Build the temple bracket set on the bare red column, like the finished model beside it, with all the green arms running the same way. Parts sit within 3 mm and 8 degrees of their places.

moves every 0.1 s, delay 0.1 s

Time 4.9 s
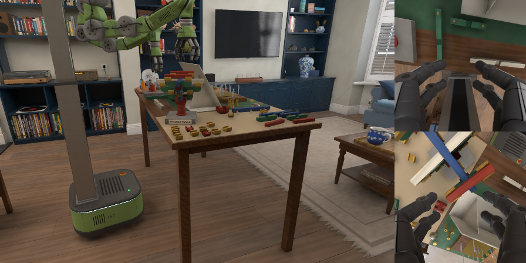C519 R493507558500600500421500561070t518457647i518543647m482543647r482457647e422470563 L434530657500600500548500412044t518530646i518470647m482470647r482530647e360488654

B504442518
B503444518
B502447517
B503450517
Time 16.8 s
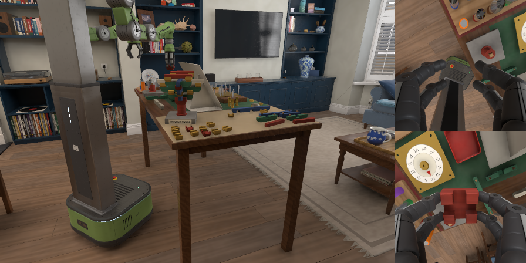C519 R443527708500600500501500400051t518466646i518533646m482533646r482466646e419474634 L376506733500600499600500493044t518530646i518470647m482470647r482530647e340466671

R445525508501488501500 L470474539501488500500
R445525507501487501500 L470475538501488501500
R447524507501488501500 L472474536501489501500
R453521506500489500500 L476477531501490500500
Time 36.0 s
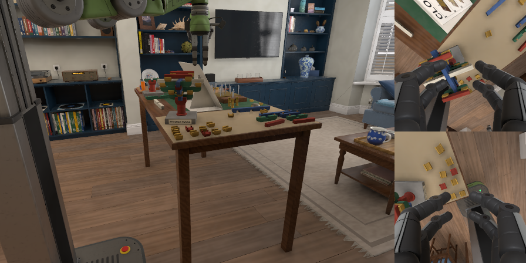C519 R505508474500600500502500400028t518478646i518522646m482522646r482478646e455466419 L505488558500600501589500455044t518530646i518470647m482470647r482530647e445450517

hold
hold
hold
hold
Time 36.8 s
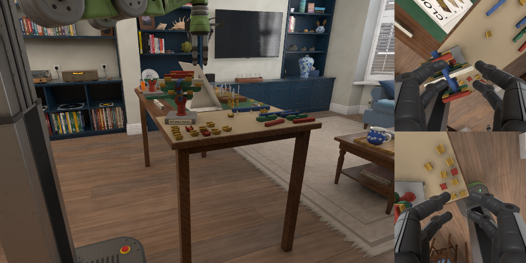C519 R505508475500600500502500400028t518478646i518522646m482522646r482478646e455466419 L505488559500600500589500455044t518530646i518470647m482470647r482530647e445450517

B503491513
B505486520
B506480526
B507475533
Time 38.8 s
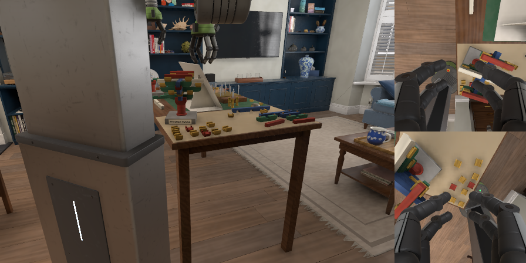C519 R508508501500600500577500436028t518478646i518522646m482522646r482478646e520466428 L444488555500600500592500539044t518530646i518470647m482470647r482530647e437450481

B521443581
B520444578
B519446576
B518448573
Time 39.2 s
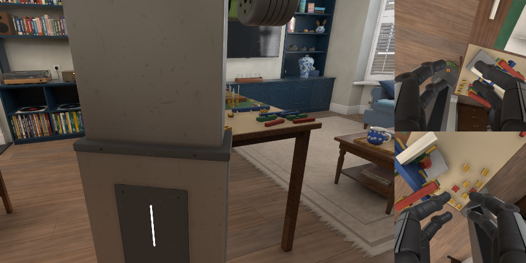C519 R505508508500600500590500457028t518478646i518522646m482522646r482478646e533466440 L430488545500600500580500560044t518530646i518470647m482470647r482530647e441450472

B517451569
B515455564
B514458559
B513462554
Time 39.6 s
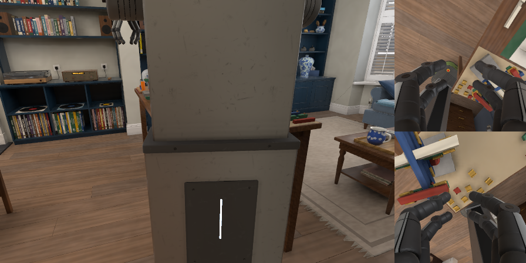C519 R501508513500600500597500476028t518478646i518522646m482522646r482478646e542466452 L420488534500600500566500575044t518530646i518470647m482470647r482530647e445450465

B511466548
B509470542
B508474535
B507479529
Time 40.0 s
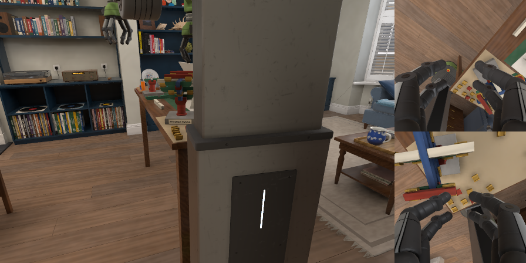C519 R498508516500600500599500490028t518478646i518522646m482522646r482478646e547466460 L414488526500600500555500583044t518530646i518470647m482470647r482530647e449450460

B505484522
B503489515
B501494508
hold
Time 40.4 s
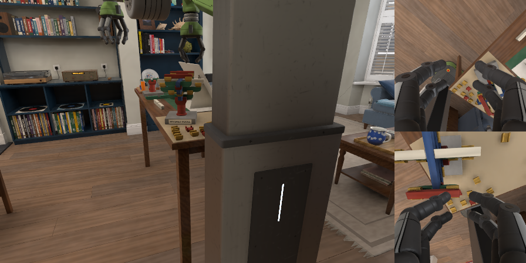C519 R497508517500600500600500495028t518478646i518522646m482522646r482478646e548466464 L413488523500600500551500586044t518530646i518470647m482470647r482530647e450450459

hold
hold
hold
hold
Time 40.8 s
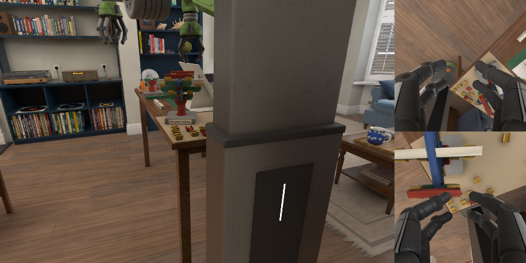C519 R496508517500600500600500496028t518478646i518522646m482522646r482478646e548466464 L412488521500600500550500587044t518530646i518470647m482470647r482530647e450450459

hold
R513504503500503500500
R524510506500506500500
R536516509500509500500
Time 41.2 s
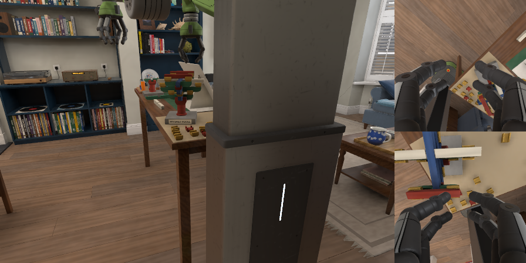C519 R499509518500600500600500493028t518478646i518522646m482522646r482478646e551468463 L412488522500600500550500587044t518530646i518470647m482470647r482530647e450450459

R545520512500511500500
R550523514500513500500
R552524515500514500500
R552524515500513500500
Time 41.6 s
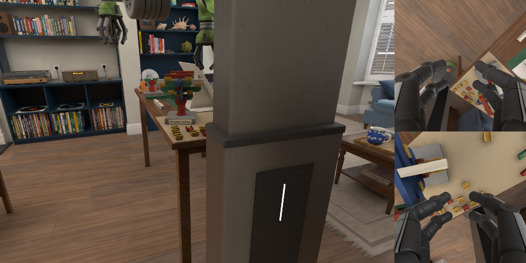C519 R518518523500600500597500476028t518478646i518522646m482522646r482478646e561476460 L412488522500600500550500587044t518530646i518470647m482470647r482530647e450450459

R552525515500513499500
R552525515501513499500
R552524515501514499500
R552524514500514500500
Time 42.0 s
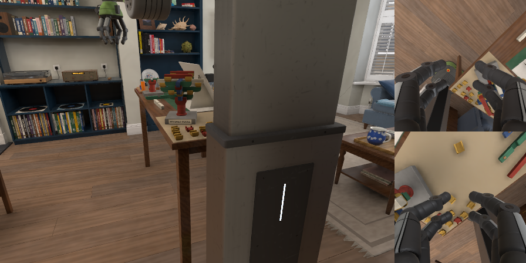C519 R538528528500600500591500459028t518478646i518522646m482522646r482478646e568481458 L412488522500600500550500587044t518530646i518470647m482470647r482530647e450450459

R552524514500513500500
R552524515501513499500
R551523515501514499500
R551523515500514499500
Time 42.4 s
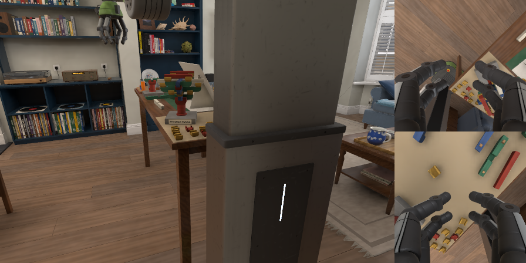C519 R563540534499600500579500439028t518478646i518522646m482522646r482478646e575487459 L412488522500600500550500587044t518530646i518470647m482470647r482530647e450450459

R551524515500513499500
R551524515501513499500
R551524515501514500500
R551523515501514500500
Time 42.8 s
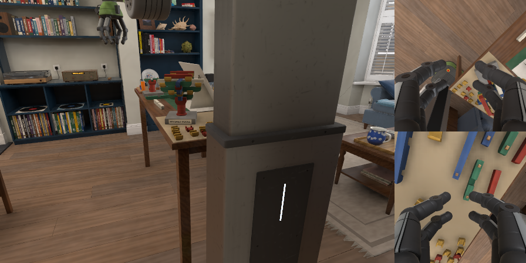C519 R586551540499600499565500424028t518478646i518522646m482522646r482478646e581491464 L412488522500600500550500587044t518530646i518470647m482470647r482530647e450450459

R552524515501513499500
R551523515501513499500
R549522515501513499500
R544520514501511499500
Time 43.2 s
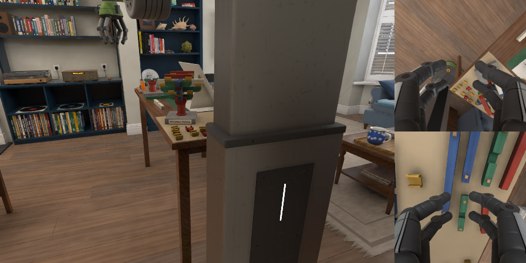C519 R606560545499600499551500414028t518478646i518522646m482522646r482478646e587492471 L412488522500600500550500587044t518530646i518470647m482470647r482530647e450450459

R537516511501510499500
R527511508501507499500
R518507505500505499500
R508503502
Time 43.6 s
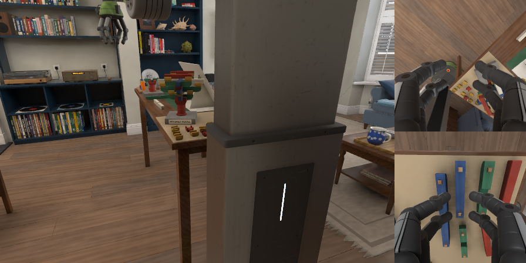C519 R623568550499600500537500407028t518478646i518522646m482522646r482478646e596490480 L413488522500600500550500587044t518530646i518470647m482470647r482530647e450450459

hold
hold
hold
hold
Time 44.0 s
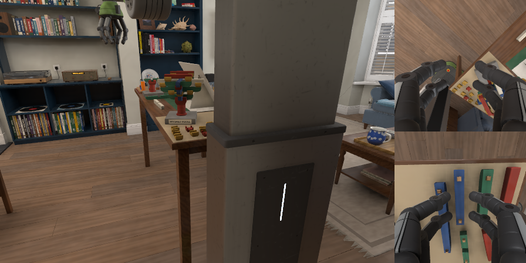C519 R624569551500600499535500406028t518478646i518522646m482522646r482478646e597490480 L412488522500600500550500587044t518530646i518470647m482470647r482530647e450450459

R500499499
hold
R499499499
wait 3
R499508497
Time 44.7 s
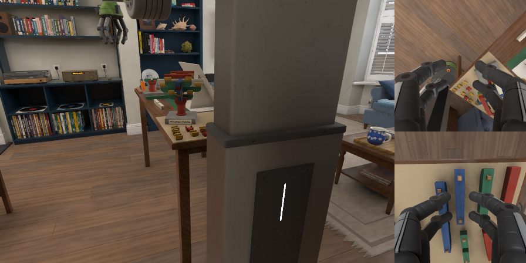C519 R624569551500600499536500407028t518478646i518522646m482522646r482478646e596490480 L412488522500600500550500587044t518530646i518470647m482470647r482530647e450450459

R498516496501501500500
R498516496
R499512498
R500506499
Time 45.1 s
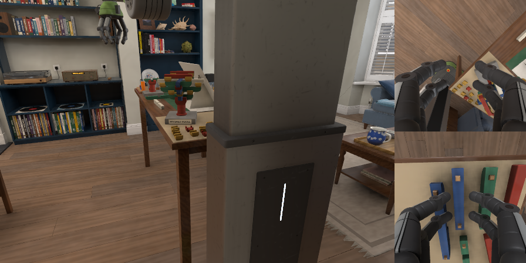C519 R624575550500600500535500406028t518478646i518522646m482522646r482478646e596492480 L412488522500600500550500587044t518530646i518470647m482470647r482530647e450450459

hold
hold
Rt500503500i500498500m500498500r500501501
Rt500505500i500496500m500496500r500503501
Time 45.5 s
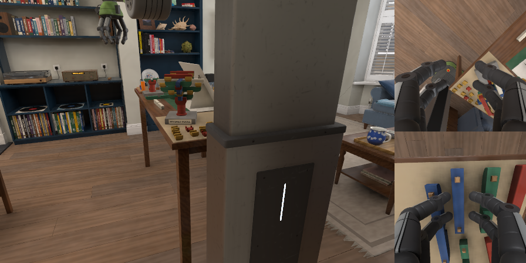C519 R624576550500600500535500406028t518478646i518522646m482522646r482479646e596492480 L412488522500600500550500587044t518530646i518470647m482470647r482530647e450450459

Rm500496500r500504500
Rt500505500i500496500m500496500r500505500
Rt500504500i500496500m500496500r500505500
Ri500496500m500496500
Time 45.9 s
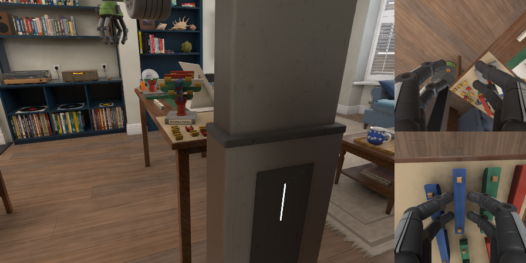C519 R624576550500600500535500406018t518484646i518518646m482518646r482483647e596492480 L412488522500600500550500587044t518530646i518470647m482470647r482530647e450450459

Rt500502499i500498499m500498499r500503499
Rt500505498i500492497m500492497r500508497
Rt500509496i500487495m500487495r500513494
Rt500509496i500486495m500486495r500513494
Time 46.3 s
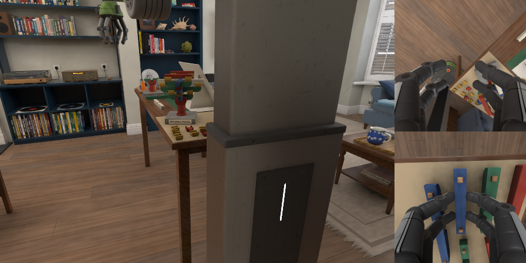C519 R624576550500600500535500406014t518486646i518516646m482515646r482485646e596492480 L412488522500600500550500587044t518530646i518470647m482470647r482530647e450450459

Rt500509496m500487495
hold
Rr500512495
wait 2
R498490499 L512503499500497500500t500499500i500503500m500503500r500497500
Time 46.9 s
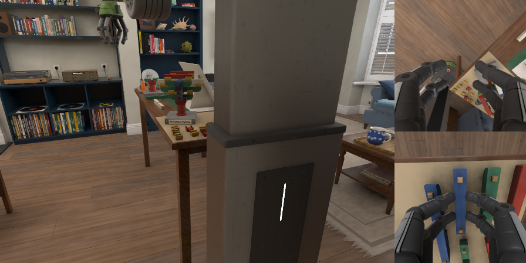C519 R624576550500600500535500406013t518486646i518515646m482515646r482486646e596492480 L412488522500600500550500587044t518530646i518470647m482470647r482530647e450450459

R495479500500499500500 L526507500500495500500t500495499i500508498m500508498r500492498
R489467502500497500500e498498500 L539511501500492500500t500499500i500502500m500502500r500498500e522511495
R482458505500496500500e491494499 L549513502500490500500i500499500m500499500r500501500
R475453507500494500500e494495501 L555516502500489499500e528512492
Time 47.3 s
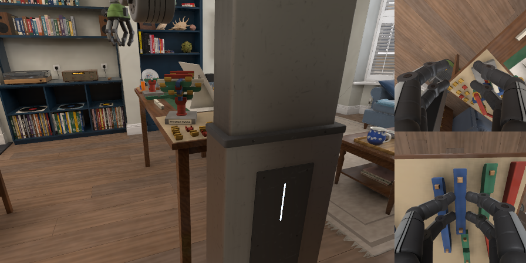C519 R621568551500600500537500407013t518486646i518515646m482515646r482486646e595491479 L422491522499600500544500590036t518527646i518475646m482475646r482525646e456453457

R471451508500493500500e494497503 L557517502500488499500e528512492
R469451509500493500500e494498505 L557517502500488499500e527514493
R468450510499493500500 L556516501500488500500e526514493
R467449510499493500500 L556516500500488500500
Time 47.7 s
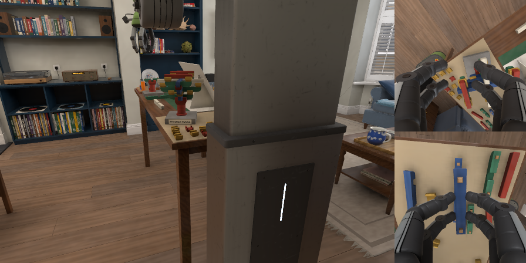C519 R608545555500600501546501411013t518486646i518515646m482515646r482486646e589488480 L450499523499600500525500597041t518529646i518472646m482472646r482528646e472461451

R467449510499492501500 L557516499500489499500
R468452508499492501500 L557516498500489499500
R468449509500493500500e494482510 L557514498500489499500e521512497
R468450509500493500500 L557515497500489499500e521511497
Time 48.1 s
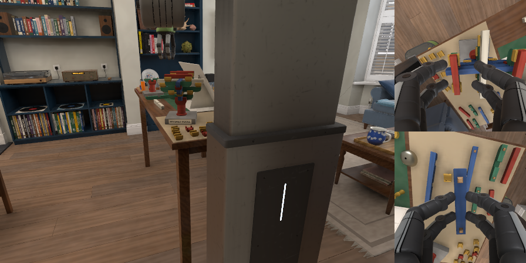C519 R595524561500600501556501417013t518486646i518515646m482515646r482486646e584478486 L475506522499600500508500600041t518529646i518472646m482472646r482528646e482468448

R467451510499492500500e493480512 L556517496500489499500e520511496
R467450510499492500500 L554522494500488499500e519515495
R468453509499493500500 L551529491500488499500
R472456508500494500500 L546533488501488499500
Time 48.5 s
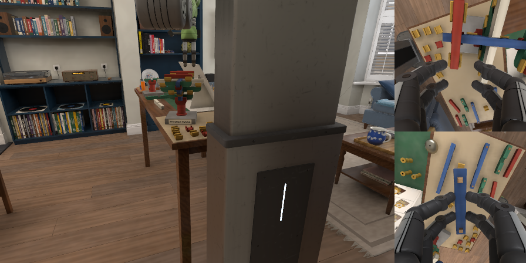C519 R581503566500600500565500424013t518486646i518515646m482515646r482486646e578464494 L499515519499600500491500600041t518529646i518472646m482472646r482528646e490474445

R476465505500495501500 L541539485500488499500
R482472503500496501500 L536543484500488499500
R488481501500497500500 L534546483501488499500
R494490500 L531547481501488499500
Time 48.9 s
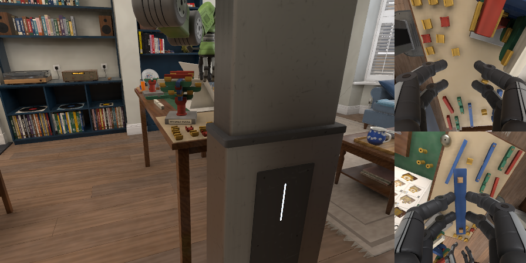C519 R572489569500600500570500429013t518486646i518515646m482515646r482486646e575453497 L516532513499600500474500596041t518529646i518472646m482472646r482528646e495488440

L530547480500488499500
L529547480500489499500
L527546481501489500500
L523542482501490500500
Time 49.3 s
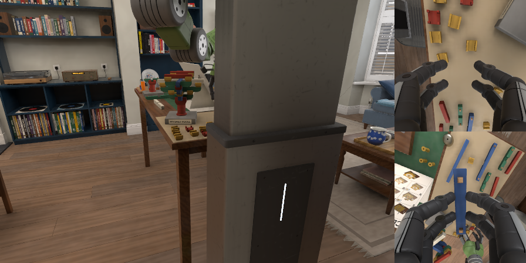C519 R571488570500600500571500429013t518486646i518515646m482515646r482486646e575453497 L530553504500600500458500591041t518529646i518472646m482472646r482528646e498498434

L520534484500491499500
L515525488500493499500
L509517492501496499500
L504508496
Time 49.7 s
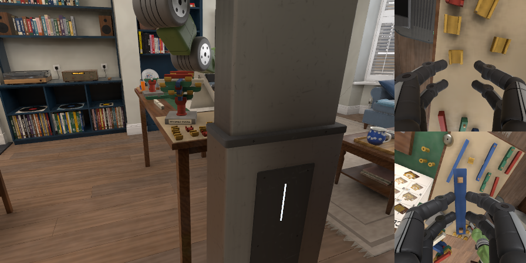C519 R571488569500600500571500429013t518486646i518515646m482515646r482486646e575453497 L537567498499600500447500585041t518529646i518472646m482472646r482528646e499502431

L501502498
hold
hold
hold
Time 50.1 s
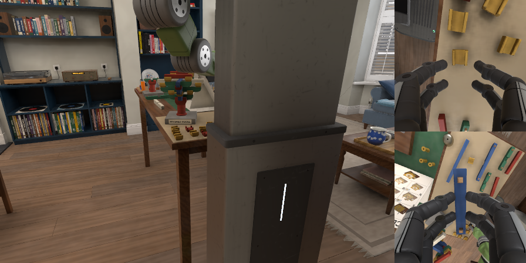C519 R571488570500600500571500429013t518486646i518515646m482515646r482486646e575453497 L538569498500600500447500585041t518529646i518472646m482472646r482528646e499502431

hold
Re501481493 L498499499
R499498497 L498498499
hold
R499499498
hold
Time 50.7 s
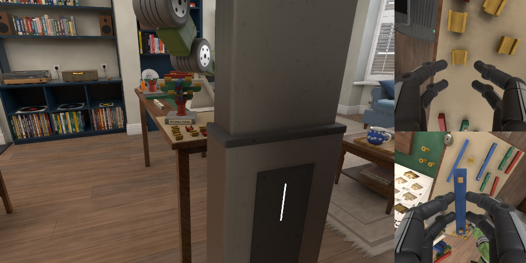C519 R571488569500600500571500429013t518486646i518515646m482515646r482486646e575453497 L538568498500600500447500585041t518529646i518472646m482472646r482528646e499502431

L499500499
Rt500508497i500486494r500511496 L499504499
L500511498
L501516497
L501517497500500500500
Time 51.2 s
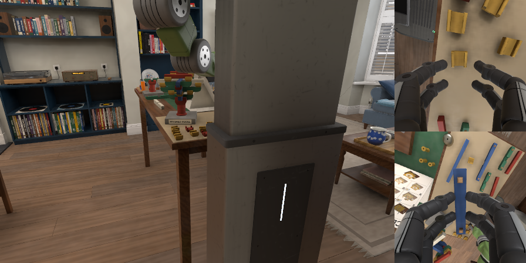C519 R571488569500600500571500429013t518486646i518515646m482515646r482486646e575453497 L538572498500600500447500585041t518529646i518472646m482472646r482528646e499503431

L500515498
L499511499
L499506499
hold
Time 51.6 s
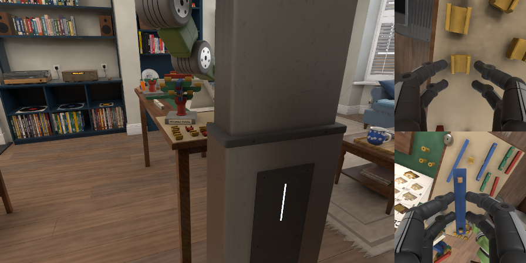C519 R571488569500600500571500429013t518486646i518515646m482515646r482486646e575453497 L538578497500600500447500585041t518529646i518472646m482472646r482528646e499504431

hold
Lt500498500i500502500m500502500r500498500
Lt500496500i500504500m500504500r500496500
Lt500496500
Lt500496500i500504500m500504500r500496500
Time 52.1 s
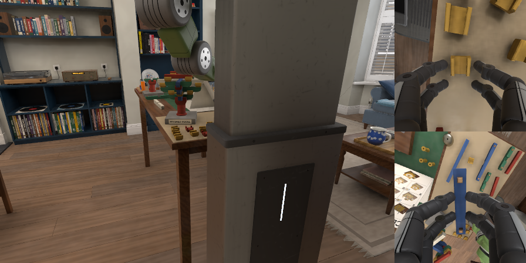C519 R571488569500600500571500429013t518486646i518515646m482515646r482486646e575453497 L538578497500600500447500585036t518526646i518474646m482474646r482526646e499504431

Lt500496500i500504500m500504500r500496500
Lt500496500i500504500m500504500r500496500
Lt500500501i500501500m500501500r500499500
Lt500497499i500505499m500505499r500495499
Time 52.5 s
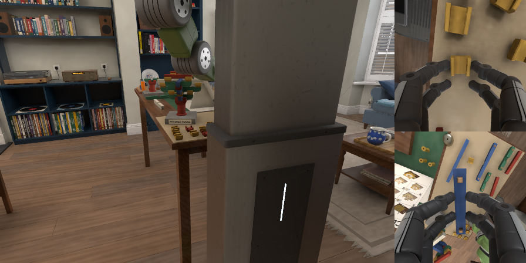C519 R571488569500600500571500429013t518486646i518515646m482515646r482486646e575453497 L538578497500600500447500585029t518522646i518478646m482478646r482522646e499504431

Lt500494498i500510497m500509497r500491497
hold
Lt500493498i500510497m500507498r500493498
hold
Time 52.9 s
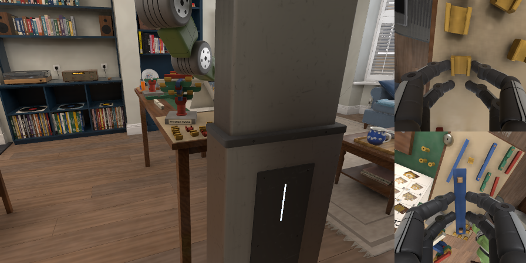C519 R571488569500600500571500429013t518486646i518515646m482515646r482486646e575453497 L538578497500600500447500585026t518521646i518479646m482485644r482515644e499504431

hold
Lt500493498
hold
L499498499
L498490500
L496480501500499500500
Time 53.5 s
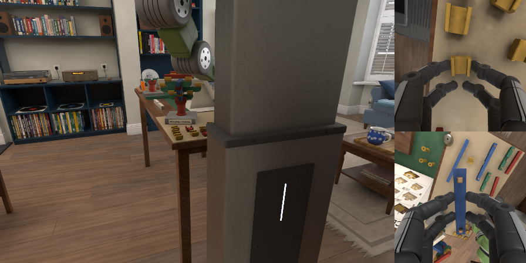C519 R571488569500600500571500429013t518486646i518515646m482515646r482486646e575453497 L538577497500600500447500585026t518521646i518479646m482489643r482511643e499504431

L491468504500497500500
L485459508500495500500
L479454512499494500500
L476451514499492500500
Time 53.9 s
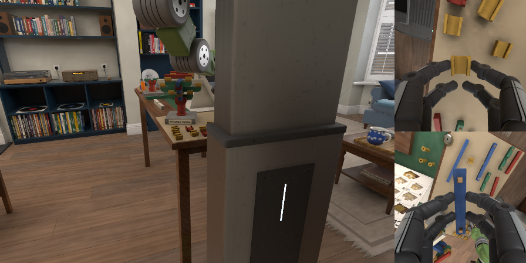C519 R571488569500600500571500429013t518486646i518515646m482515646r482486646e575453497 L533563500500600500442500582026t518521646i518479646m482489643r482511643e497500432

L475449515500491500500
L474449515500491501500
L473449515499492501500
L473450516499491501500
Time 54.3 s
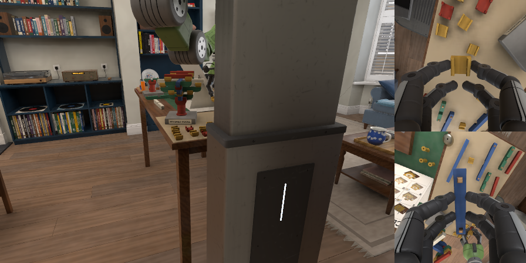C519 R571488569500600500571500429013t518486646i518515646m482515646r482486646e575453497 L523541508500600500433500574026t518521646i518479646m482489643r482511643e496493438

L471451516500491501500
L468452516500491500500
L465454517500491500500
L462457517500490501500
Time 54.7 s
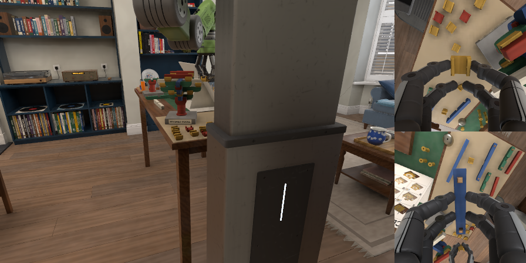C519 R571488569500600500571500429013t518486646i518515646m482515646r482486646e575453497 L511521516501600500423500564026t518521646i518479646m482489643r482511643e493480445

L460461516499490501500
L459465515499491500500
L461471513500492500500
L467477511501493501500
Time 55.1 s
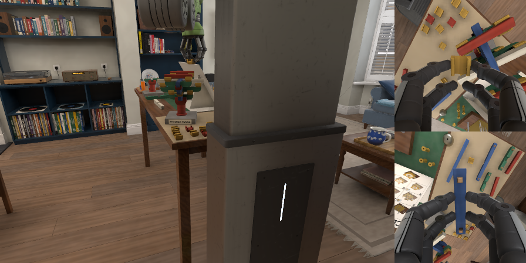C519 R571488569500600500571500429013t518486646i518515646m482515646r482486646e575453497 L494504524501600499415501553026t518521646i518479646m482489643r482511643e487467453

L475483508501495501500
L483488504500497500500
L492494501e496477499
L497497499
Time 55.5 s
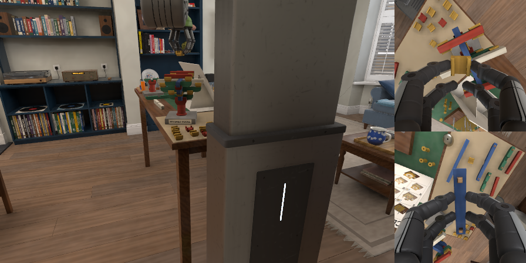C519 R571488569500600500571500429013t518486646i518515646m482515646r482486646e575453497 L484498528500600499412501547026t518521646i518479646m482489643r482511643e484460455

hold
hold
hold
B500503497
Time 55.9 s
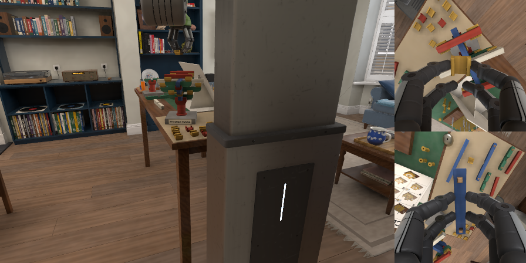C519 R571488569500600500571500429013t518486646i518515646m482515646r482486646e575453497 L484498528500600499412500547026t518521646i518479646m482489643r482511643e484458454

B499507493
B498512487
B498517482
B498523477
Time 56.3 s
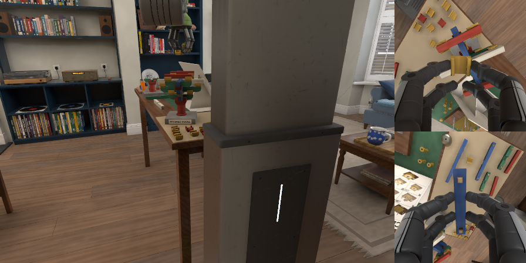C519 R573488567500600500569500427013t518486646i518515646m482515646r482486646e574453493 L485498529500600499413500549026t518521646i518479646m482489643r482511643e481458454

B497528473
B497532468
B497537463
B497541458
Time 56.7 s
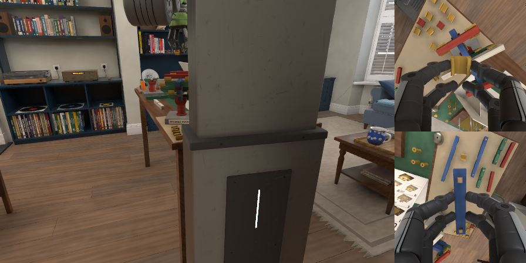C519 R575488558500600500562500421013t518486646i518515646m482515646r482486646e570453485 L484498527500600500418500557026t518521646i518479646m482489643r482511643e474458454

B496545454
B496549450
L499499498 B496553446
B496556443
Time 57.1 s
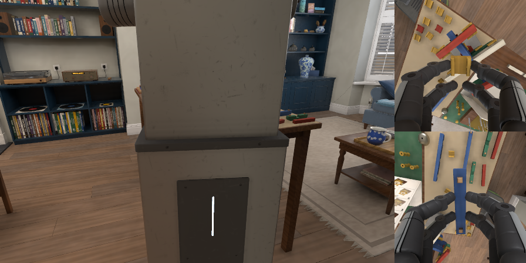C519 R579488544500600500550500413013t518486646i518515646m482515646r482486646e562453471 L484498527500600499427500568026t518521646i518479646m482489643r482511643e463458456

B496559440
B496561437
B496564434
B496566433
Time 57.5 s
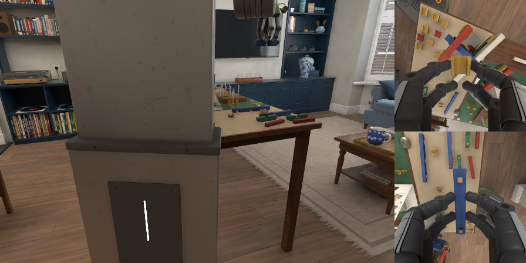C519 R580488525500600500533500406013t518486646i518515646m482515646r482486646e550453457 L484498526500600500440500580026t518521646i518479646m482489643r482511643e450458460

B496569431
B496570429
B496570428
B497571428
